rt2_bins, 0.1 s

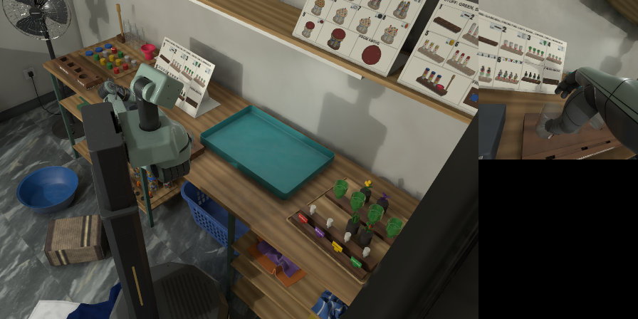R 135 722 135, 31 31 -90, 95 -8 30, 69, tips 19 12 149, 31 100 150, 8 100 150, -13 49 79. Base. Camera -116 -1086 1400, 28 68 -68, 93 -36 3

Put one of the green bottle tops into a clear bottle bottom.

0 141 120 138 127 128 127 99 128 128 128 128 128 128 128 128 128 128 128 128 128 128 128
